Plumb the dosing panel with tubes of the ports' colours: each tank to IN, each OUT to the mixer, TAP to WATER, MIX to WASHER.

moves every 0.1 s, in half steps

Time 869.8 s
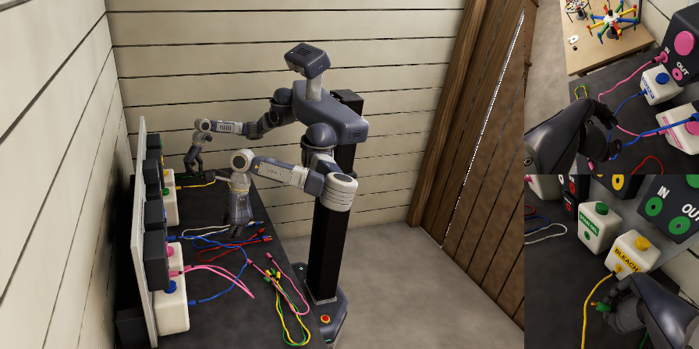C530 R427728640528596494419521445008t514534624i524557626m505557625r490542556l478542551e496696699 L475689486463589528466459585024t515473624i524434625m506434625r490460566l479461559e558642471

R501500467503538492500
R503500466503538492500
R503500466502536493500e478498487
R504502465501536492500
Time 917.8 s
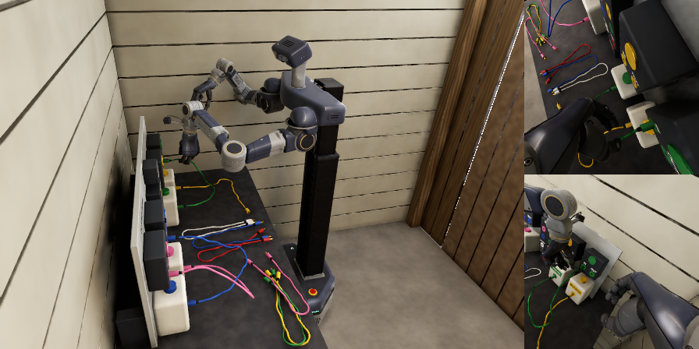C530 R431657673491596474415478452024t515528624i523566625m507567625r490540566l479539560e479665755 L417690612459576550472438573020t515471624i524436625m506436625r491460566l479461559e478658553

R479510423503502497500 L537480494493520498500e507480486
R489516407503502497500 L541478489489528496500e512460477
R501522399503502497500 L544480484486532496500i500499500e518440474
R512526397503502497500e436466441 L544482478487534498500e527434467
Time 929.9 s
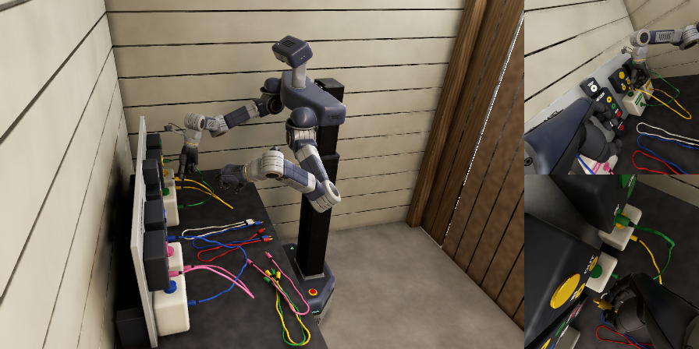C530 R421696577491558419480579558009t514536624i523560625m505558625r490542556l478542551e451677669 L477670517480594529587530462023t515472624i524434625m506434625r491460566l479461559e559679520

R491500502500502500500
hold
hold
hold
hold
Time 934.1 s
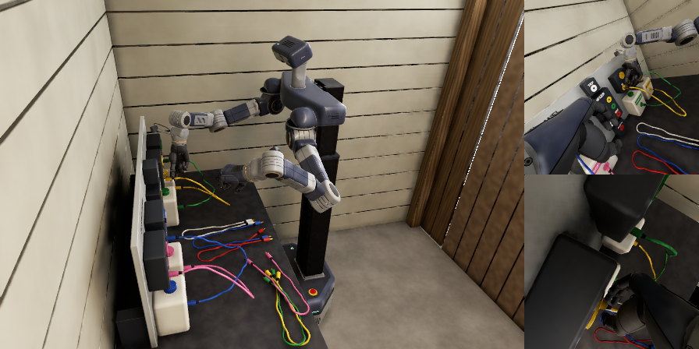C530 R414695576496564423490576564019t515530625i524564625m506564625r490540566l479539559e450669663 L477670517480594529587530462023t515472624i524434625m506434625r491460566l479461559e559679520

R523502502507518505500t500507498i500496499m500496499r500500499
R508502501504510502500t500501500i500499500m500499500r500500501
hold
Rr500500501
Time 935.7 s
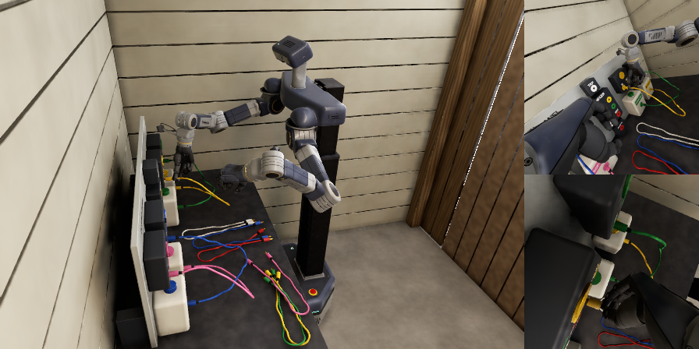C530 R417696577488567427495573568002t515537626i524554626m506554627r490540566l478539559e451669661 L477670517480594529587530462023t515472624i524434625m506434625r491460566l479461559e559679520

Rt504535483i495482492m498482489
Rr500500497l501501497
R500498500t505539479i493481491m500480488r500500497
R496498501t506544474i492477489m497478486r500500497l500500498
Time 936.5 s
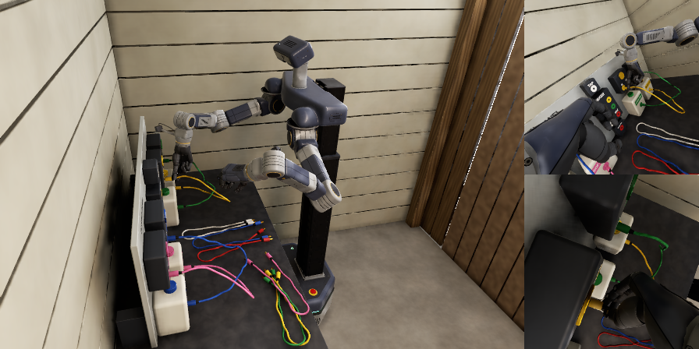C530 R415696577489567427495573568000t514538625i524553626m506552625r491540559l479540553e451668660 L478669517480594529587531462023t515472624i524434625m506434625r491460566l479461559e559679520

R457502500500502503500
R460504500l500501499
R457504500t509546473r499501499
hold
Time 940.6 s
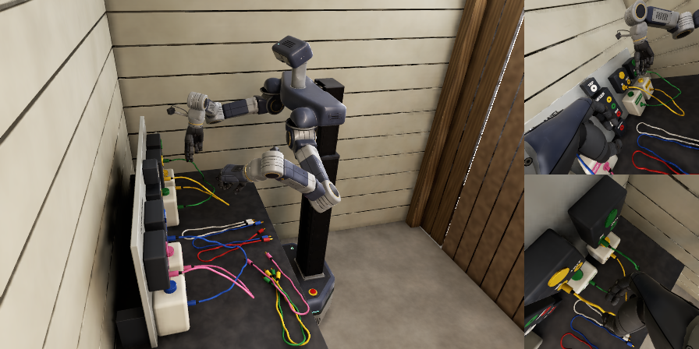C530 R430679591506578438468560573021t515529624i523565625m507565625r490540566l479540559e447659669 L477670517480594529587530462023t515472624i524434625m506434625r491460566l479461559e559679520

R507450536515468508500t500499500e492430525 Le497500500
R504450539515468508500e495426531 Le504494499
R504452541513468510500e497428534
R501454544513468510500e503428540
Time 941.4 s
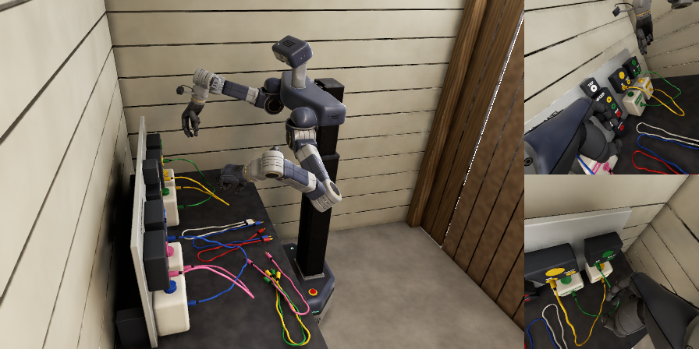C530 R431660609517591463427537557022t515528624i523565625m507566625r490540566l479540559e448629686 L477670517480594529587530462023t515472624i524434625m506434625r491460566l479461559e559678520

R502466551509470513500t500499500i500501500e503488540
R503470553509468513500e498504541
R503474553507468515500e499506545
R504478554506468516500e502506551
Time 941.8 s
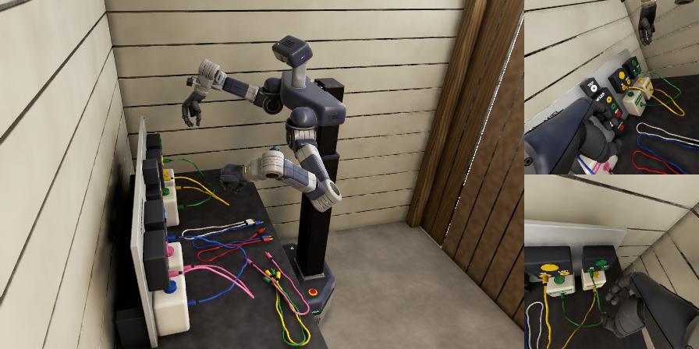C530 R431654619516595472413527542023t515528624i523566625m507566625r490540566l479540559e448628696 L477670517480594529587530462023t515472624i524434625m506434625r491460566l479461559e559678520

R507480554506468516500e502510551
R509484553506468516500e503514553
R510488552506468516500e503522550
R512492551504470517500
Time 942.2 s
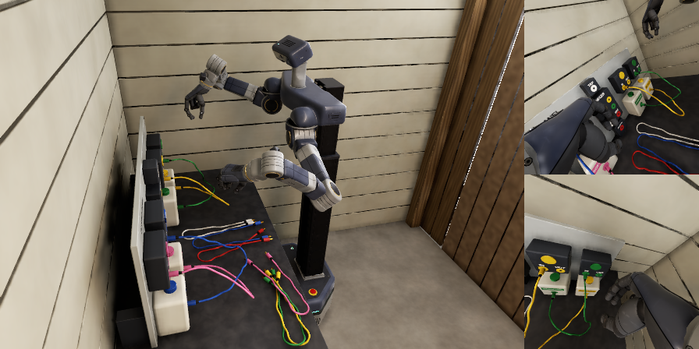C530 R432650632509598480402512517024t515527624i523566625m507566625r490540566l479540559e449631708 L477670517480594529587530462023t515472624i524434625m506434625r491460566l479461559e559678520

R513496549502470517500
R513496549499468517500
R515500548500468516500
R516502544499468517500e521536561
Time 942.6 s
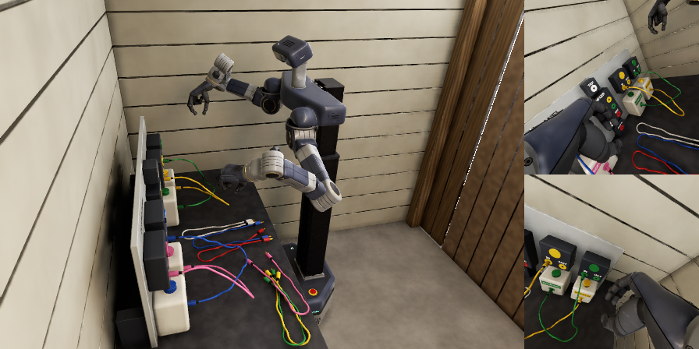C530 R435649643500598482400499493024t515527624i523566625m507566625r490540566l479540559e452637722 L477670517480594529587530462023t515472624i524434625m506434625r491460566l479461559e559678520

R515504539497468515500e529532567
R514506535497468515500e537528571
R515506532496468517500e542532567
R515506530495470515500e536546554
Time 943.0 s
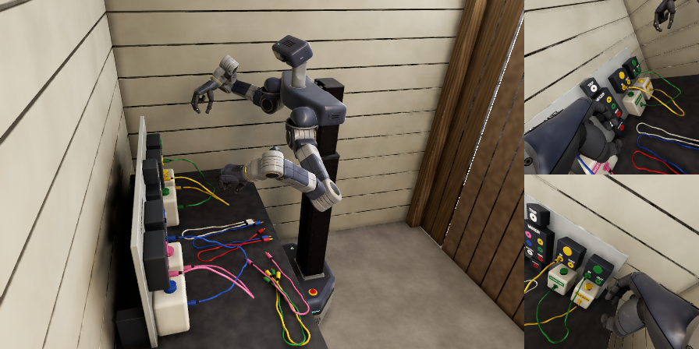C530 R437651650492597479406486469024t515527624i523566625m507566625r490540566l479540559e459644737 L477670517480594529587530462023t515472624i524434625m506434625r491460566l479461559e559678520

R512506524495474512500e526552536
R509506516497482508500e517542523
R505504512497488505500
R504500507
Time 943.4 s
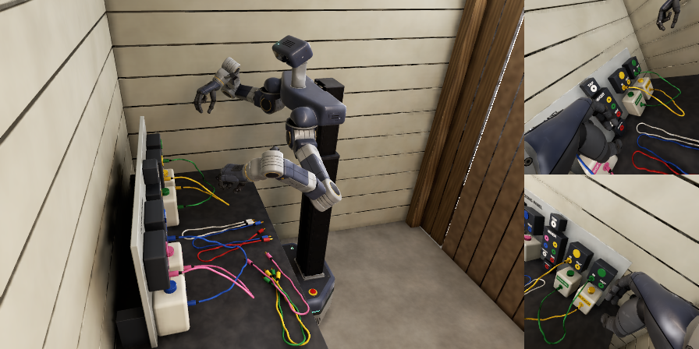C530 R439652654489596474413478456024t515527624i523566625m507566625r490540566l479540559e464653743 L477670517480594529587530462023t515472624i524434625m506434625r491460566l479461559e559678520

hold
hold
hold
B500502500
B499508500
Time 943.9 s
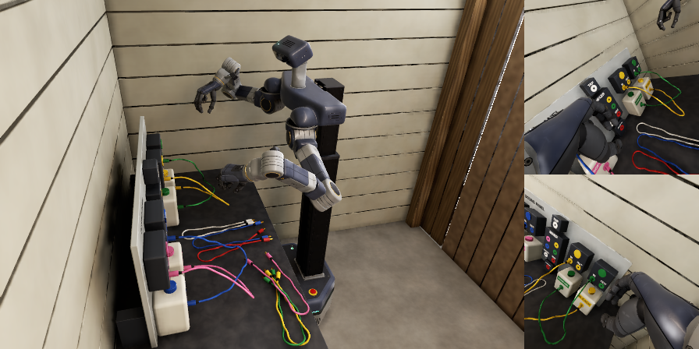C530 R439652654489596474413478456024t515527624i523566625m507566625r490540566l479540559e464654743 L477670517480594529587530462023t515472624i524434625m506434625r491460566l479461559e559678520

B498517500
B497527500
B497535500
B496542500
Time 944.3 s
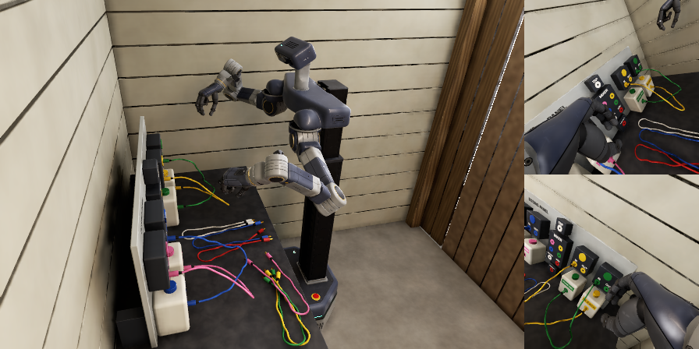C530 R442652644489596474413478456024t515527624i523566625m507566625r490540566l479540559e468654733 L480669507480594528587530462023t515472624i524434625m506434625r491460566l479461559e563678510

B495549500
B494554500
B494558500
B493561501
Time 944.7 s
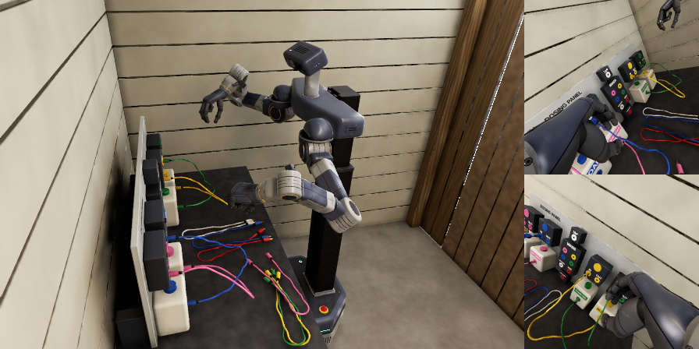C530 R450652622489596474413478456024t515527624i523566625m507566625r490540566l479540559e476654711 L488670485480594529587530462023t515472624i524434625m506434625r491460566l479461559e571678488

B493562501
B494562500
B494562500
R500500503 B494559500
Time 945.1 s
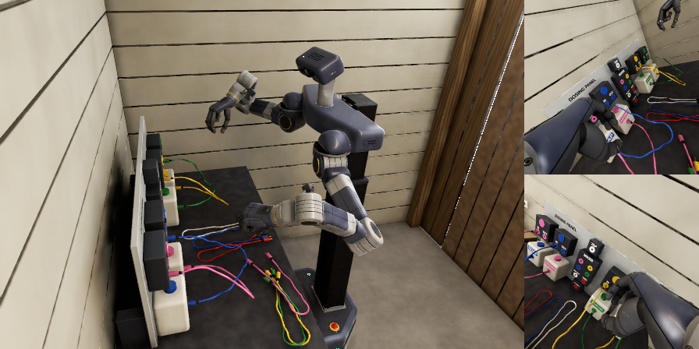C530 R460652595489596474413478456024t515527624i523566625m507566625r490540566l479540559e485654685 L498670458480594529587530462023t515472624i524434625m506434625r491460566l479461559e581678461

B494555500
B495550500
B495544500
B496537500
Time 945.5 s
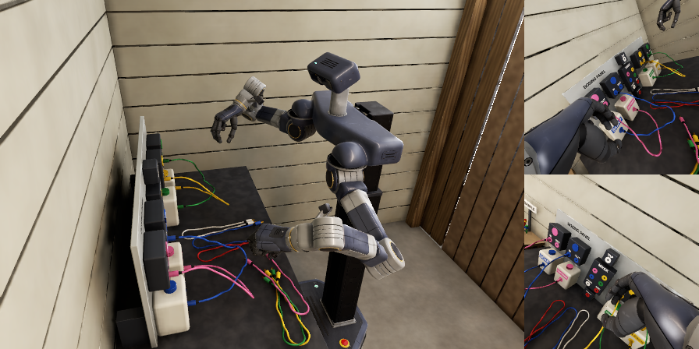C530 R468652573489596474413478456024t515527624i523566625m507566625r490540566l479540559e493654664 L506670436480594529587531462023t515472624i524434625m506434625r491460566l479461559e588678440

B497529500
B498521500
B499512500
hold
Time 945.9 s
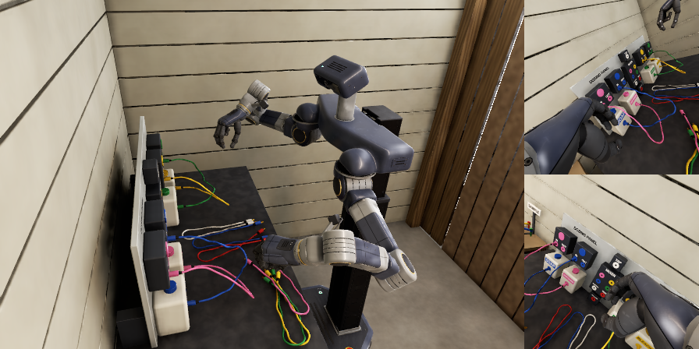C530 R471652564489596474413478456024t515527624i523566625m507566625r490540566l479540559e496654654 L509670427480594529587531462023t515472624i524434625m506434625r491460566l479461559e592678431

hold
L496500520500502500500 B500500500
L492506533499504498500
L484512556500510497500
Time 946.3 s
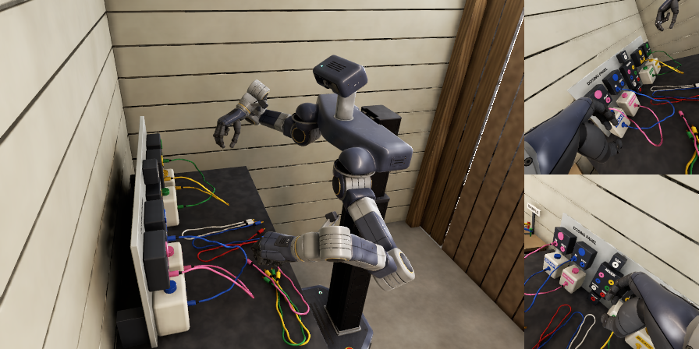C530 R471652565489596474413478456024t515527624i523566625m507566625r490540566l479540559e496654654 L508670431481594529587530461023t515472624i524434625m506434625r491460566l479461559e591679431

L478516579499514496500e483512502
L475518597499516496500e483512502
L476518605499514496500e477514501
L478518606499514496500e472512501
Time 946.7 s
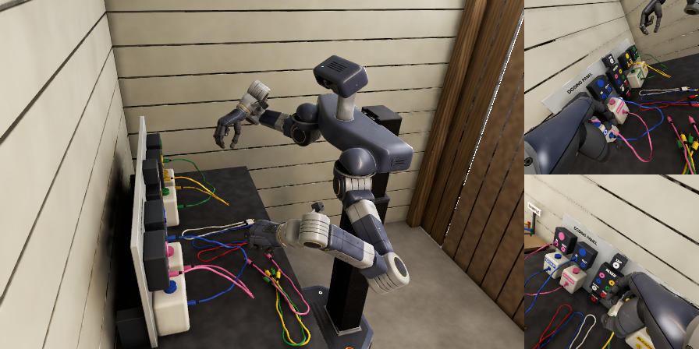C530 R471652564489596474413478456024t515527624i523566625m507566625r490540566l479540559e496654654 L502675451487595530583526451023t515472624i524434625m506434625r491460566l479461559e587682431

L478520603497514497500e470512502
L479524602497512497500e467512502
L481526603500512497500e464512501
L482528602500512497500e460512503
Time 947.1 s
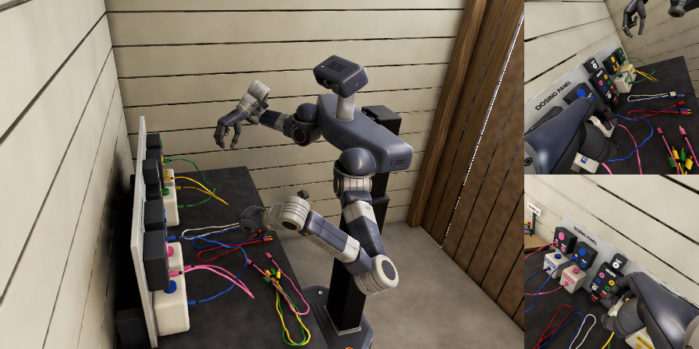C530 R471652564489596474413478456024t515527624i523566625m507566625r490540566l479540559e496654654 L498680473493595529578523442023t515472624i524434625m506434625r491460566l479461559e580684432

L481530601499512498500e456510504
L484532601499512498500e451508505
L485534600497512497500e447508506
L485538600497512497500e441504508
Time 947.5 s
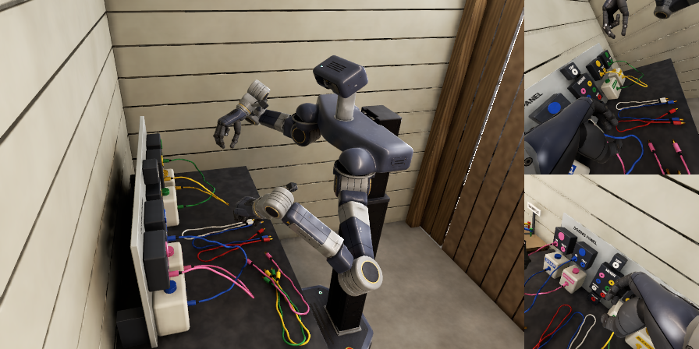C530 R471652564489596474413478456024t515527624i523566625m507566625r490540566l479540559e496654654 L494687495498596528573520435023t515472624i524434625m506434625r491460566l479461559e569686433

L484540598499512498500
L487542595499512498500
L488546594499512498500
L490550593499512498500e438510526
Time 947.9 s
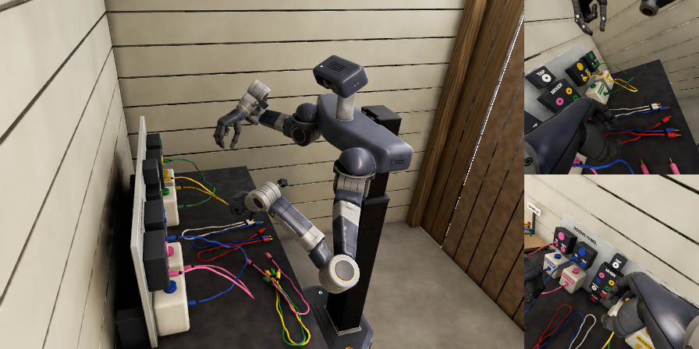C530 R471652564489596474413478456024t515527624i523566625m507566625r490540566l479540559e496654654 L491696514503596527568518429023t515472624i524434625m506434625r491460566l479461559e555688437

L490552593497512497500e437506528
L493556590497512497500
L493558587497514497500
L495562583497514497500
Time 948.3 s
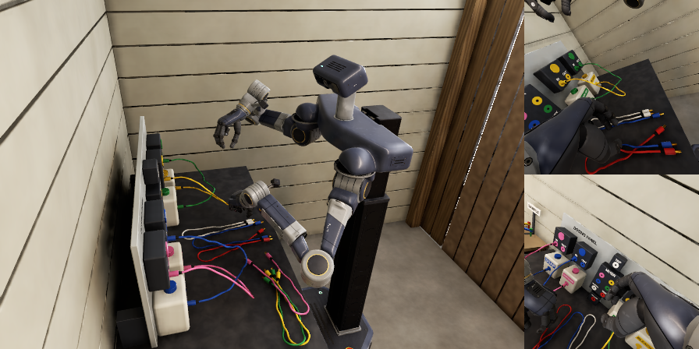C530 R471652565489596474413478456024t515527624i523566625m507566625r490540566l479540559e496654654 L488710537509597524560514421023t515472624i524434625m506434625r491460566l479461559e541691444

L496566582496514498500
L500570579496516498500e454514547
L503570574497518497500e458512549
L503568566496518498500e462514551
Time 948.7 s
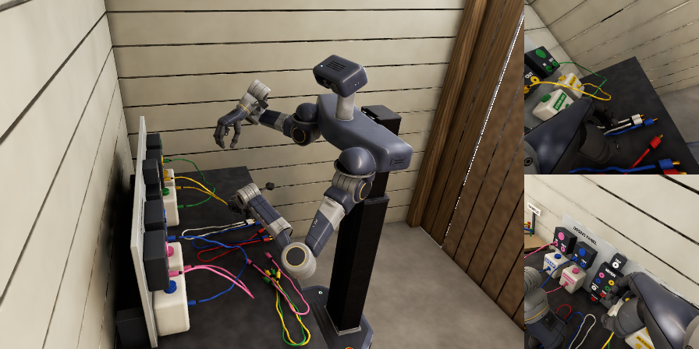C530 R471652565489596474413478456024t515527624i523566625m507566625r490540566l479540559e496654654 L488723552513597520551510415023t515472624i524434625m506434625r491460566l479461559e531694455

L504562560496518498500e466514550
L506550550496516498500
L507538542497512500500
L505522530500508500500
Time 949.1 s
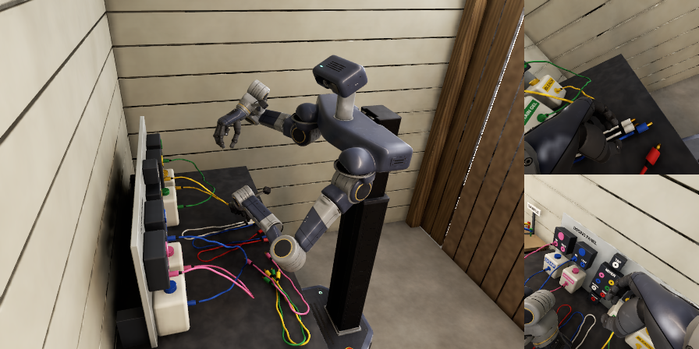C530 R471652565489596474413478456024t515527624i523566625m507566625r490540566l479540559e496654654 L489737566518597514539506408023t515472624i524434625m506434625r491460566l479461559e524696466

L504510517
L504502507500500500500
L503500500
hold
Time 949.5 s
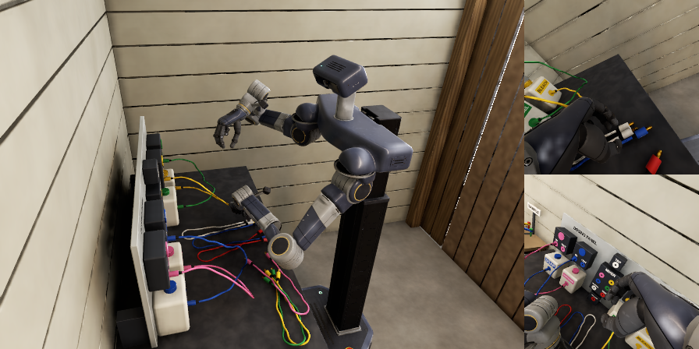C530 R471652565489596474413478456024t515527624i523566625m507566625r490540566l479540559e496654654 L489738568519597514537506407023t515472624i524434625m506434625r491460566l479461559e523697468

hold
L513504502
L525508508
L539512512
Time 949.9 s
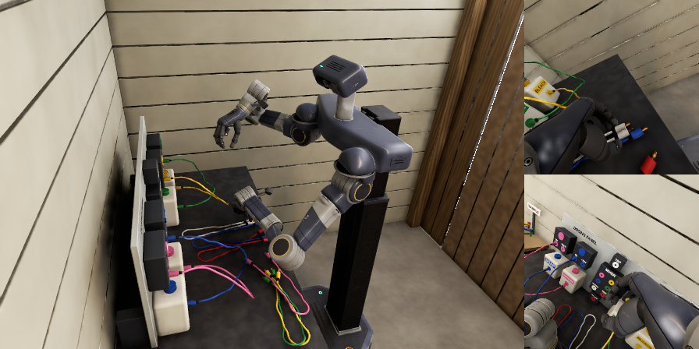C530 R471652565489596474413478456024t515527624i523566625m507566625r490540566l479540559e496654654 L492740570518597514537506407023t515472624i524434625m506434625r491460566l479461559e524698468

L550518515e511512498
L553520515
L550518515
L537518513
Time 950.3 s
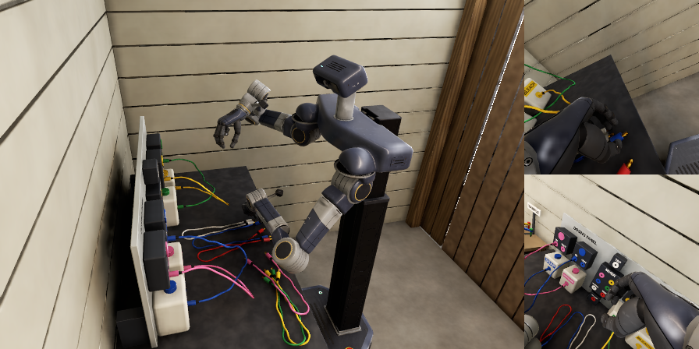C530 R471652565489596474413478456024t515527624i523566625m507566625r490540566l479540559e496654654 L503744573518597514537506407023t515472624i524434625m506434625r491460566l479461559e527701468

L524520506
L511520501
L504518499
L502514496
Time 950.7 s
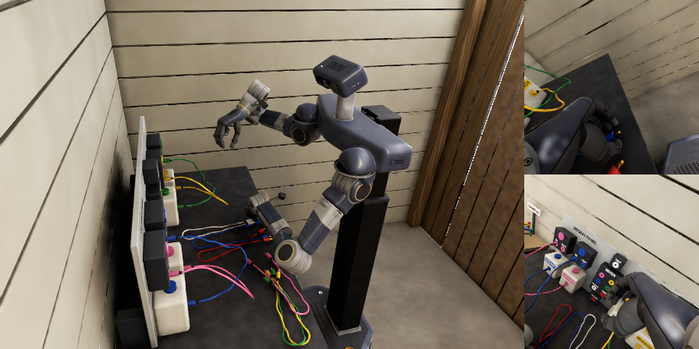C530 R471652565489596474413478456024t515527624i523566625m507566625r490540566l479540559e496654654 L505748574518597514537506407023t515472624i524434625m506434625r491460566l479461559e529704469

L502508493
L505502488
L507500481
L509498477
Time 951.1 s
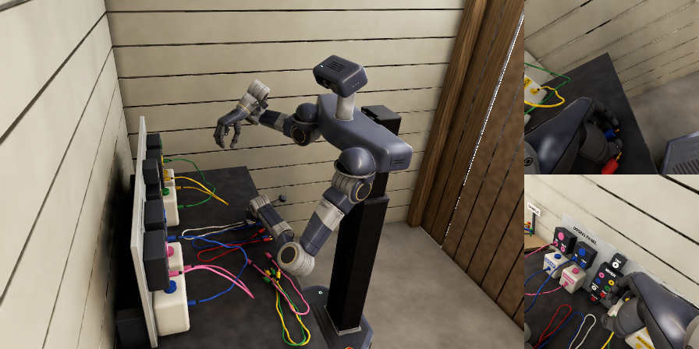C530 R471652565489596474413478456024t515527624i523566625m507566625r490540566l479540559e496654654 L505749570518597514537506407023t515472624i524434625m506434625r491460566l479461559e531704467

L509498477
L507496484
L502492490
L496482495500502500500
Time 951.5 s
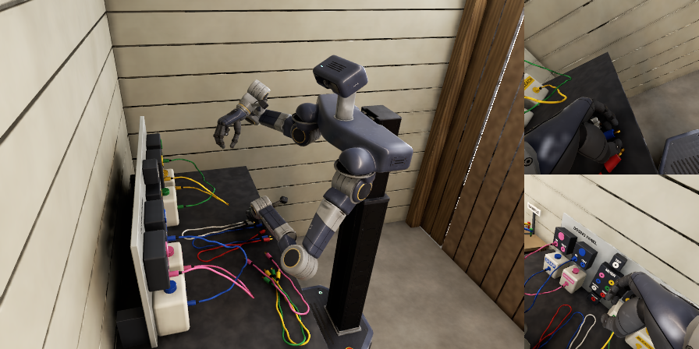C530 R471652565489596474413478456024t515527624i523566625m507566625r490540566l479540559e496654654 L506748568518597514537506407023t515472624i524434625m506434625r491460566l479461559e534704464

L489472499498504501500
L475470495498506501500e470474502
L460474490500508503500e469470500
L451474486498512504500
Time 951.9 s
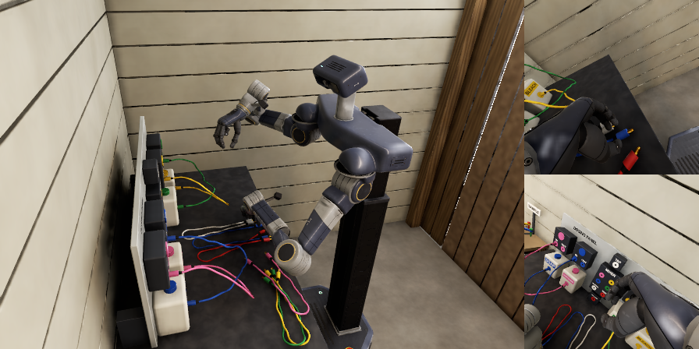C530 R471652565489596474413478456024t515527624i523566625m507566625r490540566l479540559e496654654 L499742566517598512532506405023t515472624i524434625m506434625r491460566l479461559e528699464

L450476485498512504500
L458480488500510503500
L471486491498506501500
L488492495
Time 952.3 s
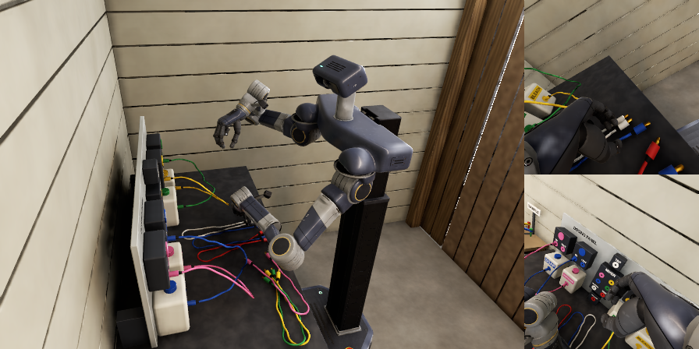C530 R471652565489596474413478456024t515527624i523566625m507566625r490540566l479540559e496654654 L490738564517598509526505404023t515472624i524434625m506434625r491460566l479461559e523695465

L497496497
hold
hold
L510506502i500499500
L520512504501502502500t501495499i500501500m500502500r500500499
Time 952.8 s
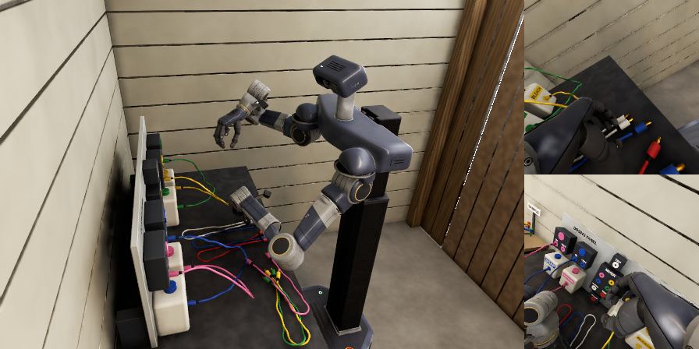C530 R471652565489596474413478456024t515527624i523566625m507566625r490540566l479540559e496654654 L491739564517598509526505404023t515472624i524434625m506434625r491460566l479461559e523695465

L531520508t500498500i500502500r499500500
L539526512t501494499
L539528512t500501500r500500501e511512501
L535526510t500494498i499502499m500503499r500500499
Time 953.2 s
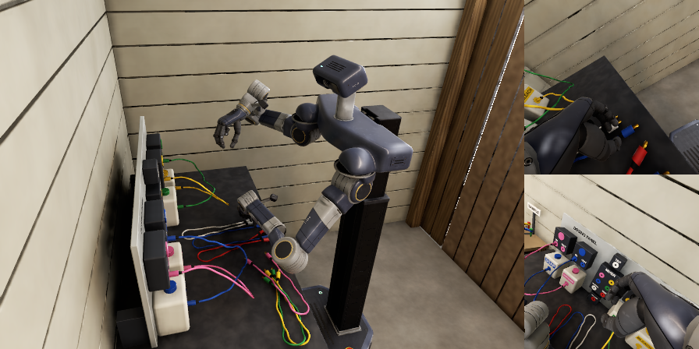C530 R471652565489596474413478456024t515527624i523566625m507566625r490540566l479540559e496654654 L498744566516598510525505403017t516468624i524436625m506436625r490460566l478461559e526698465

L521524506t500503500i500499500m500499500r500500501
L511522501500502500500t500495499i500502499m500503499r500500499l500500499
L504516499t501489497i499506499m500505498r500500497l501500497
L503512500t502482495i499509498m500508497r500500497
